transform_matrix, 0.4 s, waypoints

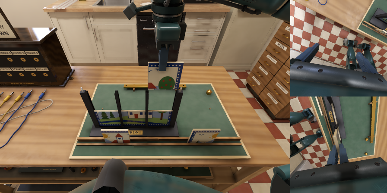R 441 -130 1118, 0 -1 -100, 98 -19 0, 7. L 316 373 1135, 0 0 -100, 0 -100 0, 110. Base. Head -11 45. Camera 109 -16 1338, 69 -13 -71, -19 -98 0
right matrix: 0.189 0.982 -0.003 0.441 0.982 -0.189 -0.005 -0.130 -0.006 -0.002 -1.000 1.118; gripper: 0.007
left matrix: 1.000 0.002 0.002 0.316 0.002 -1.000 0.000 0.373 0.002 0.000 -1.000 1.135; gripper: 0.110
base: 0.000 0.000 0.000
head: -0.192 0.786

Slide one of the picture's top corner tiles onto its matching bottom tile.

right matrix: 0.191 0.982 -0.004 0.441 0.982 -0.191 -0.006 -0.130 -0.007 -0.002 -1.000 1.108; gripper: 0.000
left matrix: 1.000 0.002 0.001 0.315 0.002 -1.000 0.001 0.373 0.001 -0.001 -1.000 1.135
head: -0.190 0.786
